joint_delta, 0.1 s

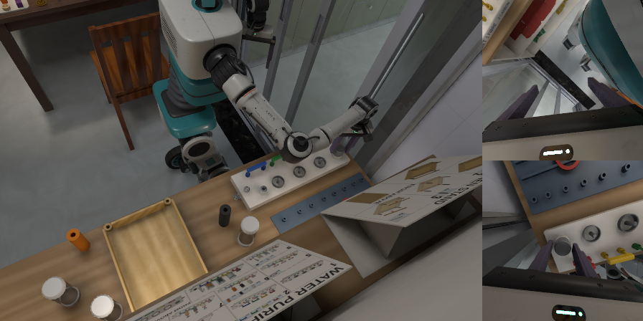R joints 46 65 -42 87 -107 96 -56, 456 -468 80, -1 0 -100, -93 36 1, 50. L joints 145 -2 -112 118 -41 53 -31, 241 -39 228, 0 0 -100, -84 54 -1, 128. Torso joints 381. Base. Camera -299 -944 1164, 28 45 -85, 91 -41 9

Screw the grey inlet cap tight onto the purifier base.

R512505481503506493259500
